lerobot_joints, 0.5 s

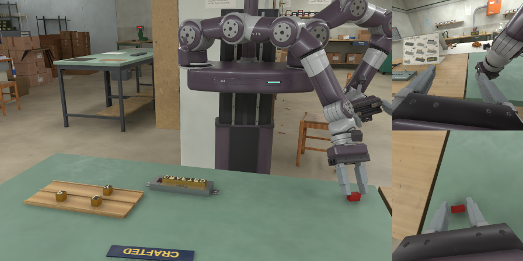R joints -61 82 -1 69 104 -25 118, 418 267 881, 53 13 -84, 21 -98 -1, 40. L joints 107 57 38 113 -102 -79 134, 227 376 1034, 100 1 -7, -1 -95 -31, 94. Torso joints 846. Base. Camera 1263 -89 1312, -95 -8 -31, -8 100 0
{"right_j1.pos": -60.7, "right_j2.pos": 81.9, "right_j3.pos": -1.2, "right_j4.pos": 68.7, "right_j5.pos": 104.4, "right_j6.pos": -24.5, "right_j7.pos": 117.9, "right_grip.pos": 43, "left_j1.pos": 107.0, "left_j2.pos": 57.2, "left_j3.pos": 38.4, "left_j4.pos": 112.9, "left_j5.pos": -102.5, "left_j6.pos": -78.7, "left_j7.pos": 134.0, "left_grip.pos": 100, "t1.pos": 846.2, "forward.pos": 0.0, "left.pos": 0.0, "turn_left.pos": 0.0}

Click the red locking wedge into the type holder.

{"right_j1.pos": -60.8, "right_j2.pos": 82.1, "right_j3.pos": -1.3, "right_j4.pos": 68.5, "right_j5.pos": 104.6, "right_j6.pos": -24.6, "right_j7.pos": 117.7, "right_grip.pos": 0, "left_j1.pos": 107.0, "left_j2.pos": 57.2, "left_j3.pos": 38.4, "left_j4.pos": 112.8, "left_j5.pos": -102.5, "left_j6.pos": -78.7, "left_j7.pos": 134.0, "left_grip.pos": 100, "t1.pos": 846.2, "forward.pos": 0.0, "left.pos": 0.0, "turn_left.pos": 0.0}
